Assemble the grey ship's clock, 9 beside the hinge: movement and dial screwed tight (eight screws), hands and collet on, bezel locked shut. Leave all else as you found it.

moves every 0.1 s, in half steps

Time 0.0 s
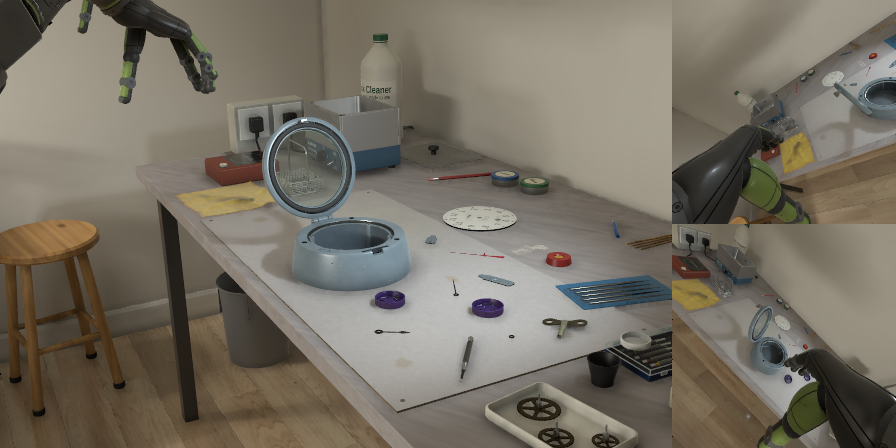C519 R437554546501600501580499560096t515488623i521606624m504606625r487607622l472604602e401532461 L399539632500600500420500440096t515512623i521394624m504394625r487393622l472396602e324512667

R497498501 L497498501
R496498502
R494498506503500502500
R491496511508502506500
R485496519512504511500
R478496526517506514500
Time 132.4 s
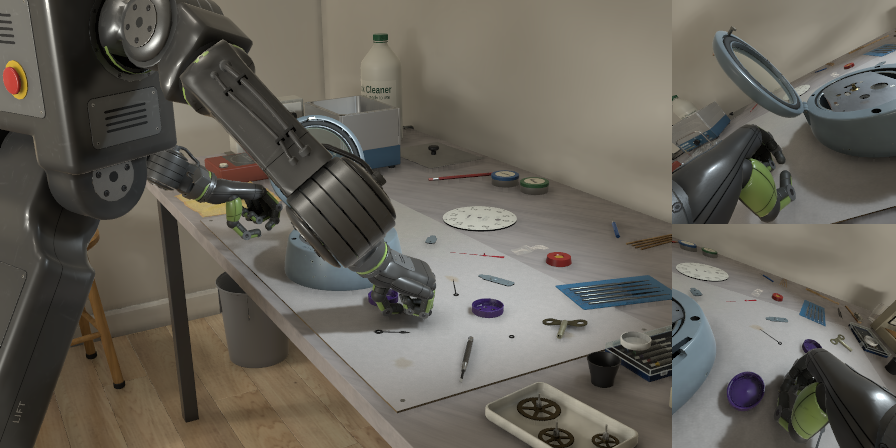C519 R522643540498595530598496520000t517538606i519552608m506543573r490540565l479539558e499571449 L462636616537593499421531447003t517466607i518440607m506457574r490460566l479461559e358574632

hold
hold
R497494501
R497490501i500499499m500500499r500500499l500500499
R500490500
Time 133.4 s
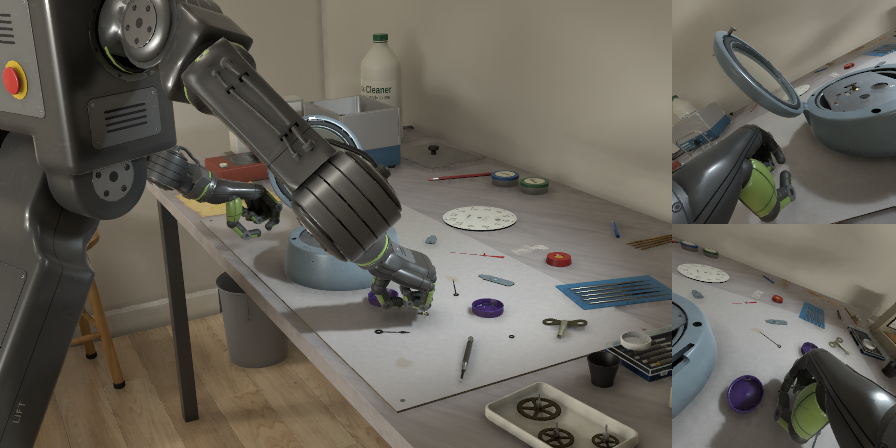C519 R522639541497596527598498521000t517538606i519552608m506543571r490540563l479539557e500569449 L462636616537593499421531447003t517466607i518440607m506457574r490460566l479461559e358574632

R498456513479492498500
R497458519473486494500
R493458524468484491500
R493458524467484488500
R494458523467486488500
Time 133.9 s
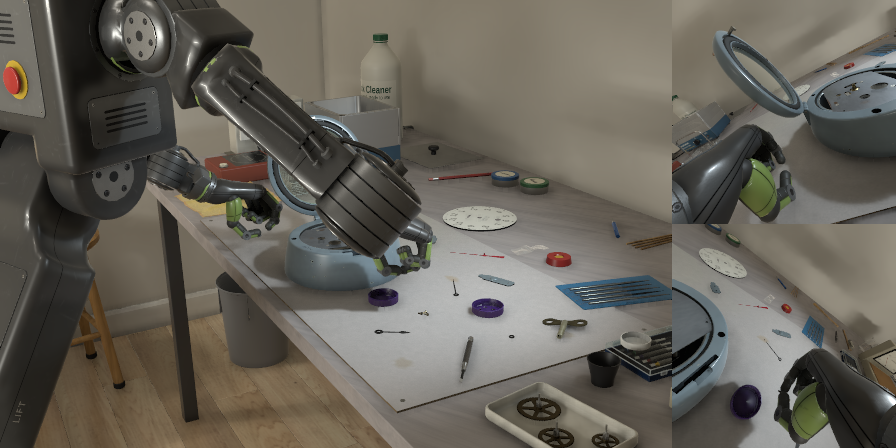C519 R521628545502600500594498533000t517538606i519552608m506543571r490540563l479539557e506572459 L462636616537593499421531447003t517466607i518440607m506457574r490460566l479461559e358574632

R494458523469486489500
R493460524469484489500
R494464527471480490500
R492470533478474490500
R491478539486470493500
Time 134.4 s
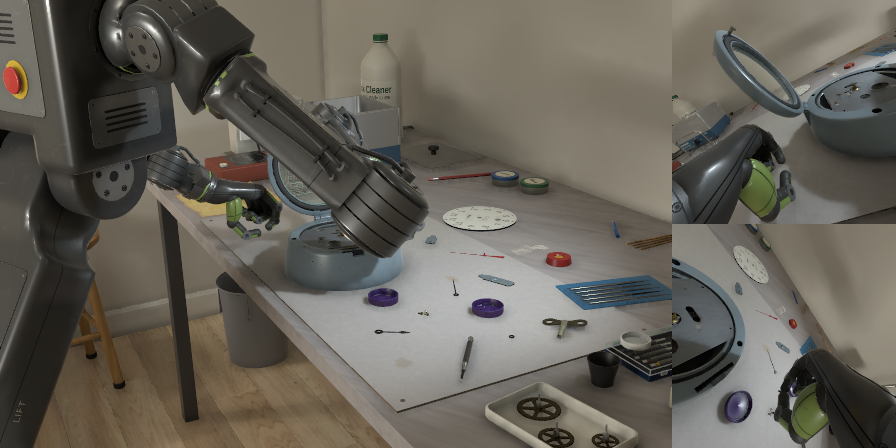C519 R520619552514596477586499551000t517538606i519552608m506543571r490540563l479539557e510579475 L462636616537593499421531447003t517466607i518440607m506457574r490460566l479461559e358574632

R490488544492466497500
R489496545498464499500
R489498545500462500500
R492498545500462500500e513490513
R492498545503464499500e513488513
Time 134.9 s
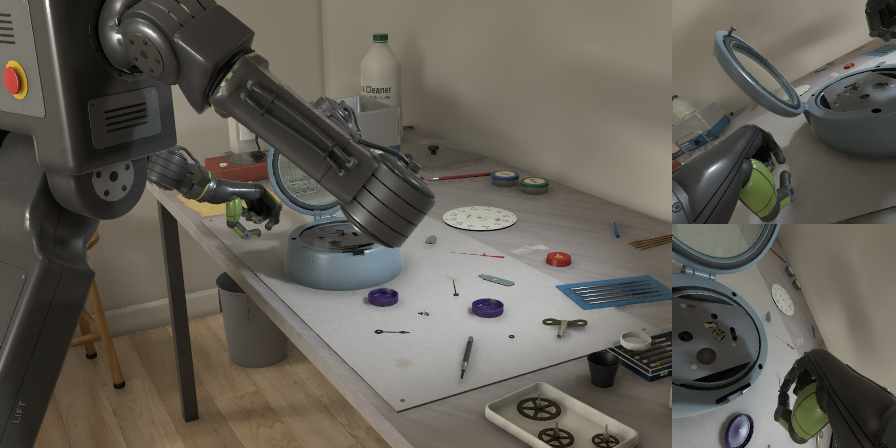C519 R519618565523595481564500577000t517538606i519552608m506543571r490540563l479539557e512579481 L462636616537593499421531447003t517466607i518440607m506457574r490460566l479461559e358574632

R490498544503464499500
R489498545502464501500
R489496545502464501500
R489498545500462500500
R489498545500462500500
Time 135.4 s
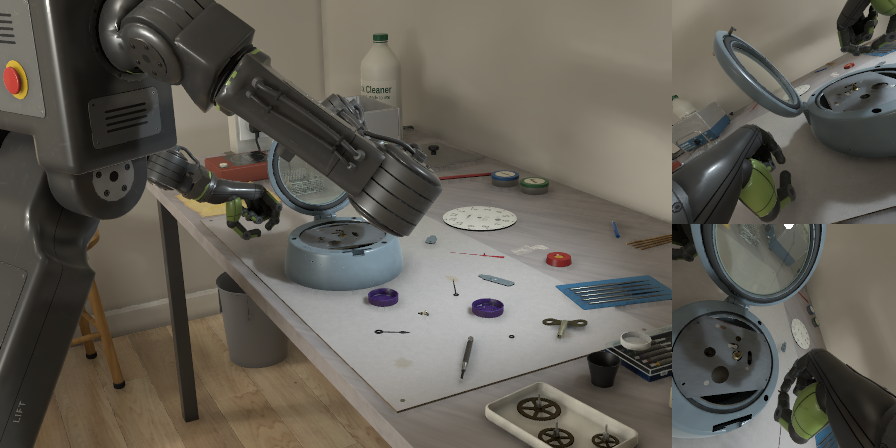C519 R516618578528595490533501594000t517538606i519552608m506543571r490540563l479539557e515577486 L462636616537593499421531447003t517466607i518440607m506457574r490460566l479461559e358574632

R491498547502464501500
R489498545503464499500
R490496544503464499500
R490496544502464501500
R489498545502462501500
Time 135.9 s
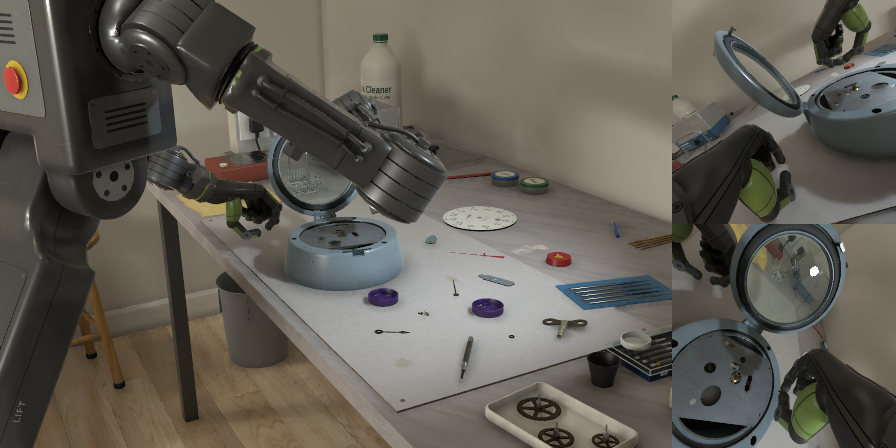C519 R514618591529596500499500600000t517538606i519552608m506543571r490540563l479539557e517575492 L462636616537593499421531447003t517466607i518440607m506457574r490460566l479461559e358574632

R489498545500462500500
R489498545500464500500
R488496543501466498500
R492498523504478486500
R494500506509492472500
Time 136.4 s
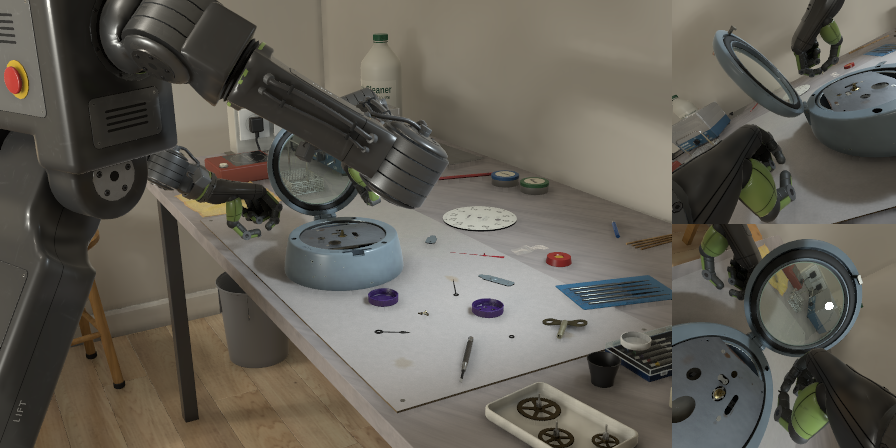C519 R512618602535593510472500596000t517538606i519552608m506543571r490540563l479539557e518573500 L462636616537593499421531447003t517466607i518440607m506457574r490460566l479461559e358574632

R491502496511498466500
R491500496512500465500
R494500498513500463500
R495504497510500463500
R495506497509500465500
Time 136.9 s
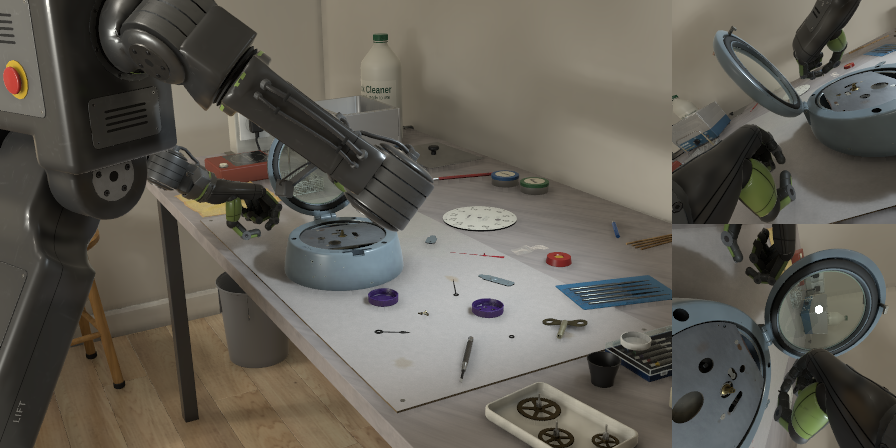C519 R512619601564575519472500596000t517538606i519552608m506543571r490540563l479539557e514580498 L462636616537593499421531447003t517466607i518440607m506457574r490460566l479461559e358574632

R496506499511500466500
R494516498509500475500
R495526497506500484500
R499518497503500492500e493508500
Re501498503
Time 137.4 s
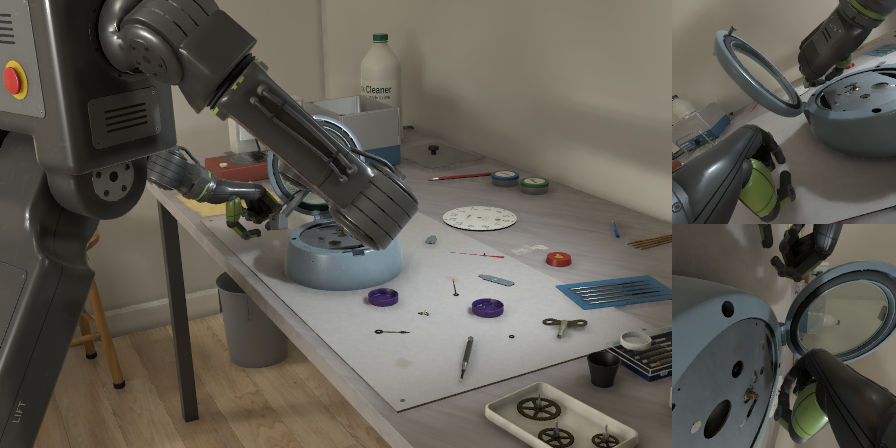C519 R512623601575562522472500596000t517538606i519552608m506543571r490540563l479539557e509585497 L462636616537593499421531447003t517466607i518440607m506457574r490460566l479461559e358574632

R500498500
hold
hold
hold
hold
R501498498
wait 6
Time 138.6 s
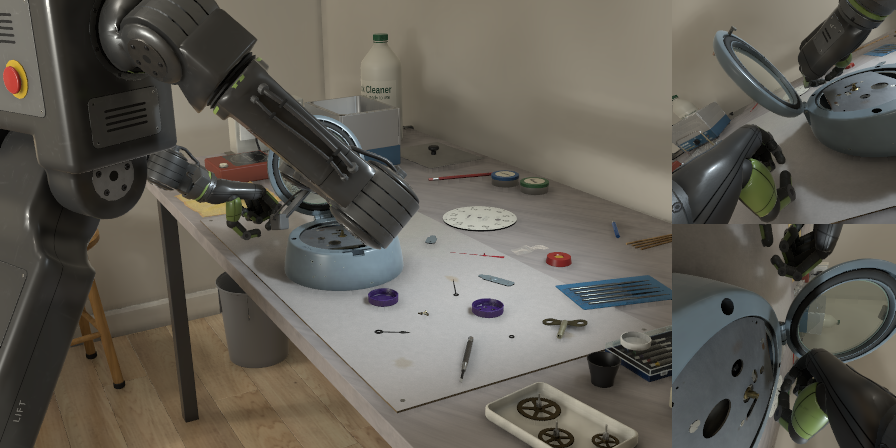C519 R512623601575562522472499596000t517538606i519552608m506543571r490540563l479539557e509585497 L462636616537593499421531447003t517466607i518440607m506457574r490460566l479461559e358574632

R499502497
R501506498
R501508498
R501508498
hold
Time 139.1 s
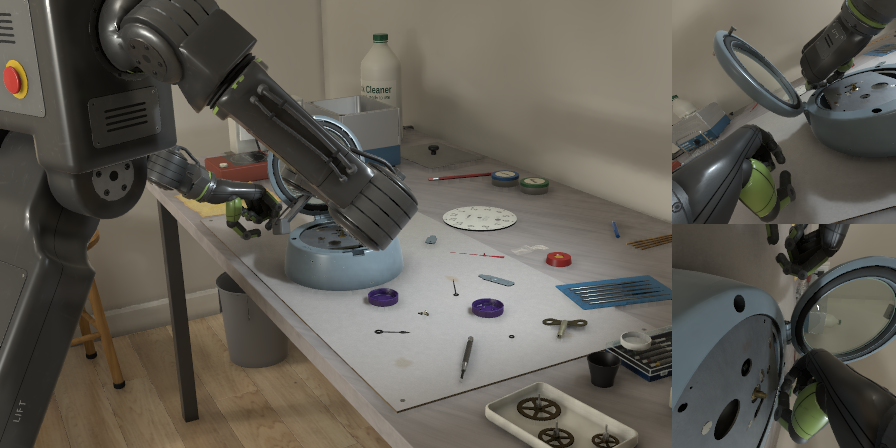C519 R512625601575562522472500596000t517538606i519552608m506543571r490540563l479539557e509585496 L462636616537593499421531447003t517466607i518440607m506457574r490460566l479461559e358574632

hold
hold
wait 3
R498500499498500492500
R496500499497500483500
R493502500497500479500
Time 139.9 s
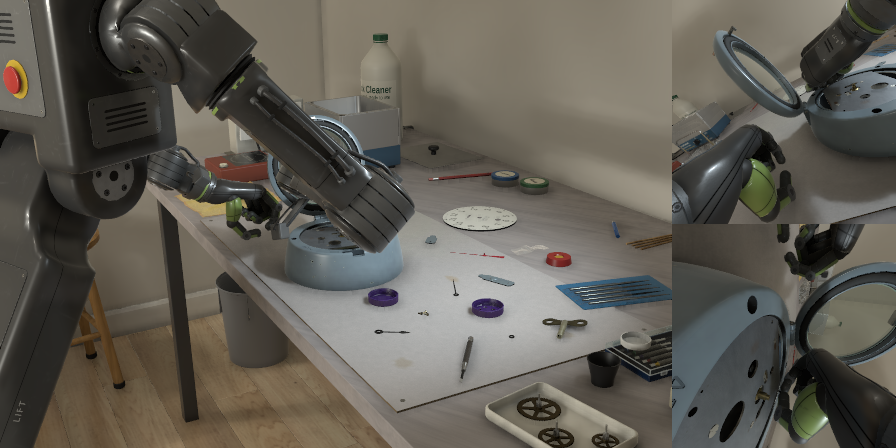C519 R512625601580556522472503596000t517538606i519552608m506543571r490540563l479539557e508586497 L462636616537593499421531447003t517466607i518440607m506457574r490460566l479461559e358574632

R496502499498502482500
R498500499498500489500
hold
hold
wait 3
R501500498
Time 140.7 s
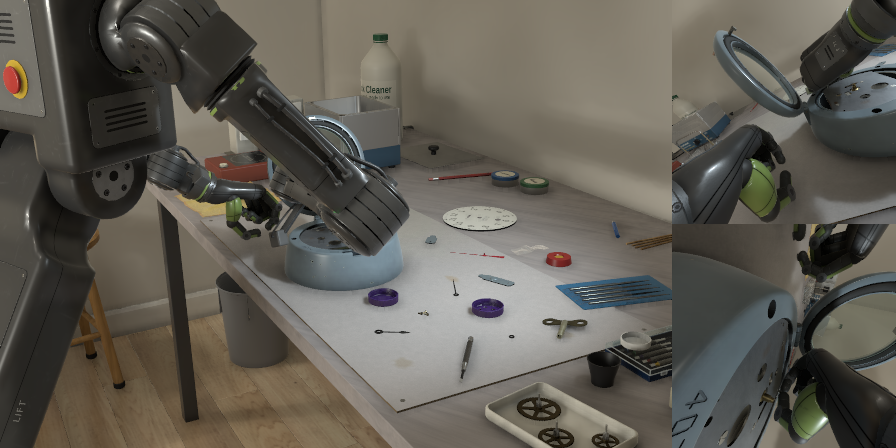C519 R512625601583551521472506596000t517538606i519552608m506543571r490540563l479539557e506588498 L462636616537593499421531447003t517466607i518440607m506457574r490460566l479461559e358574632

hold
R498500499
R498500499
hold
hold
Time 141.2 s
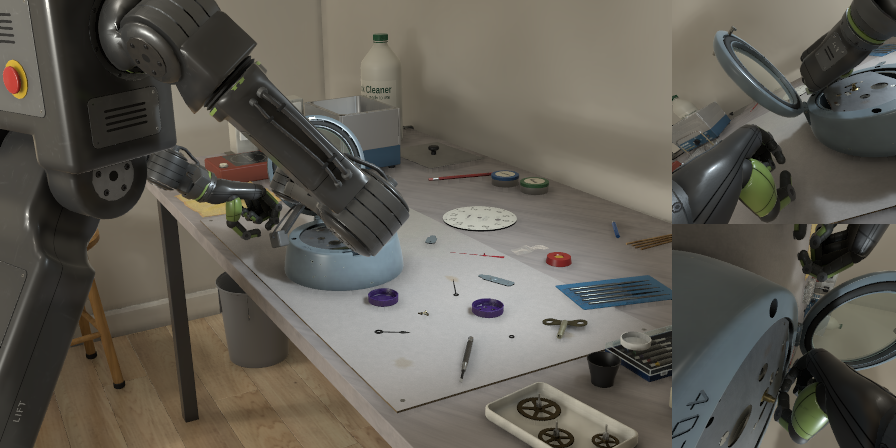C519 R512625601583551521472506596000t517538606i519552608m506543571r490540563l479539557e506588498 L462636616537593499421531447003t517466607i518440607m506457574r490460566l479461559e358574632

hold
hold
R498496499500498500500
R499496497502486501500
R499498497503474499500
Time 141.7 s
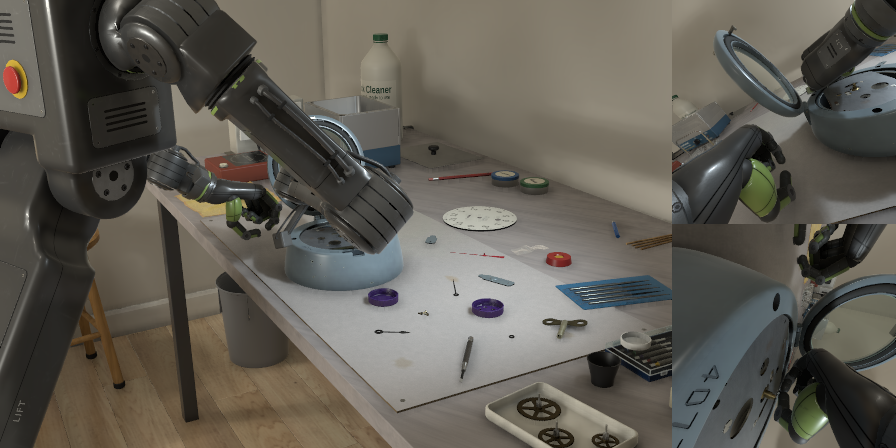C519 R512625602582551527465506594000t517538606i519552608m506543571r490540563l479539557e507587497 L462636616537593499421531447003t517466607i518440607m506457574r490460566l479461559e358574632

R498498496502468501500
R498498496503466502500
R499498497503464502500
R499498497502464501500
R499498497502466501500
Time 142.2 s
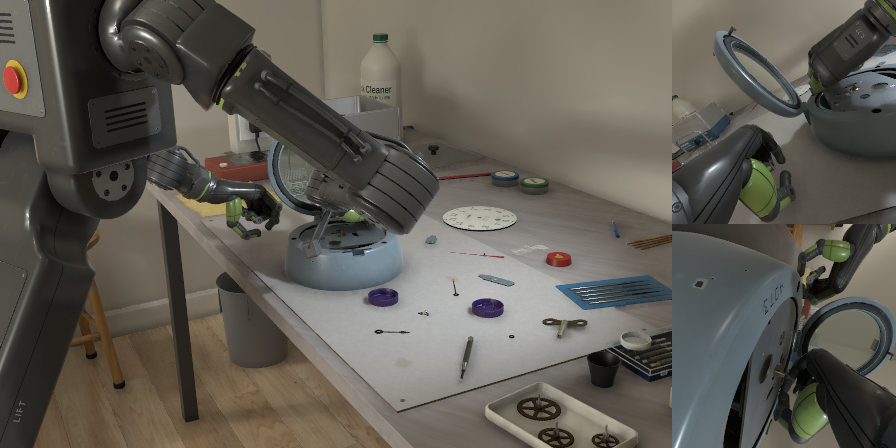C519 R511625602568551552437504578000t517538606i519552608m506543571r490540563l479539557e514578490 L462636616537593499421531447003t517466607i518440607m506457574r490460566l479461559e358574632

R501498496503468502500
R499498497502480501500
hold
hold
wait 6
R498500499
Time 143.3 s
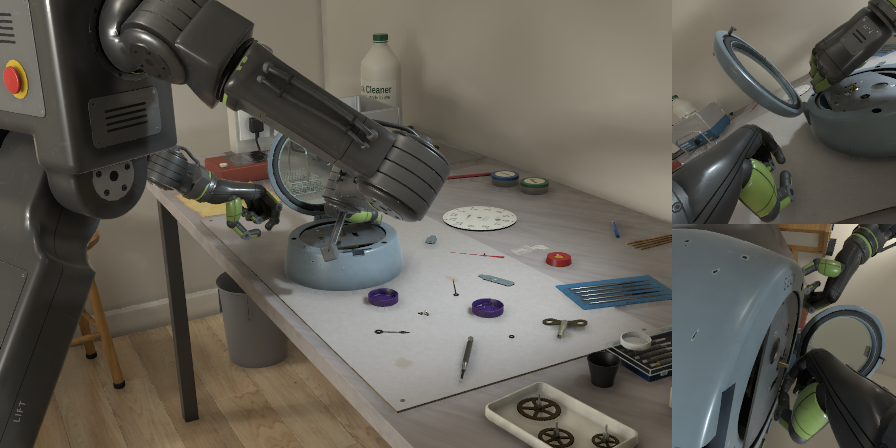C519 R511625602561551561429503570000t517538606i519552608m506543571r490540563l479539557e517574488 L462636616537593499421531447003t517466607i518440607m506457574r490460566l479461559e358574632

hold
R498500499
hold
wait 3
R498500499
hold
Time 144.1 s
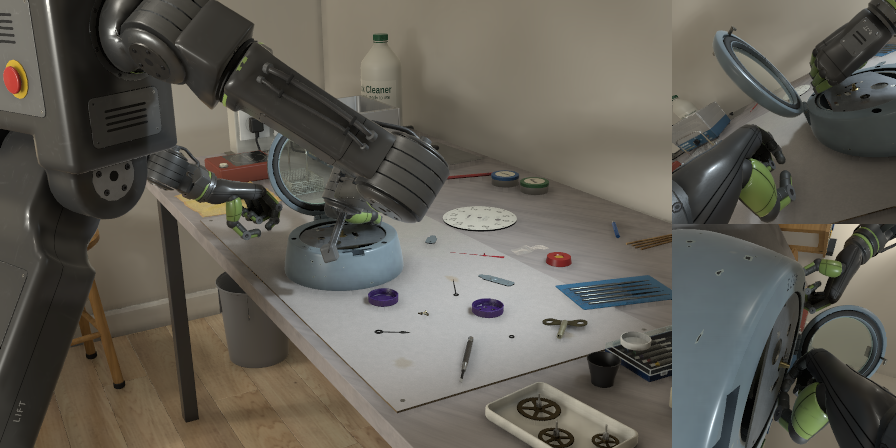C519 R511626602561551561429503570000t517538606i519552608m506543571r490540563l479539557e517574488 L462636616537593499421531447003t517466607i518440607m506457574r490460566l479461559e358574632

R500500500
hold
R498498499
Rt501502499i500499500
hold
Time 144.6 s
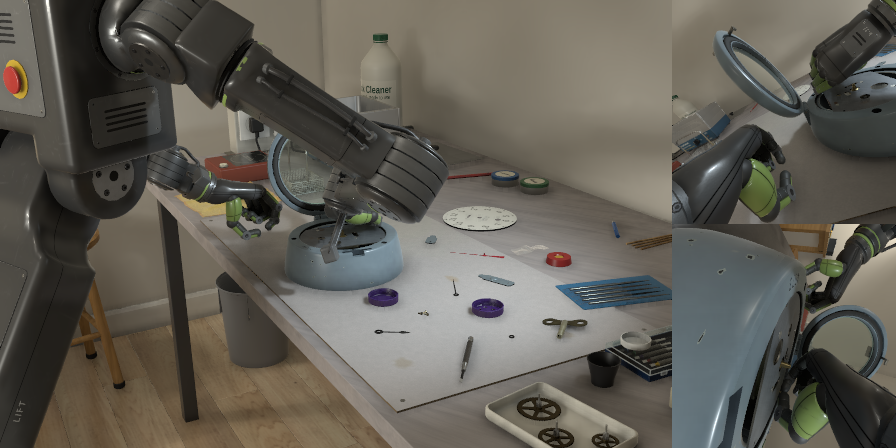C519 R511626602561551561429503570000t517538606i519552608m506543571r490540563l479539557e517574488 L462636616537593499421531447003t517466607i518440607m506457574r490460566l479461559e358574632

hold
hold
hold
R497498498
hold
